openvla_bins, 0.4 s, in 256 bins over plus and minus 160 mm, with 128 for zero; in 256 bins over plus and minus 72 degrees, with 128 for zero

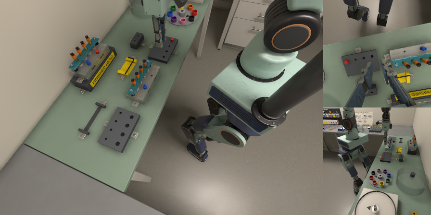R -4 -265 616, 5 44 90, -32 86 -40, 24. Camera 1430, -5 -44 -90

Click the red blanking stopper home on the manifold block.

155 70 156 128 130 132 45
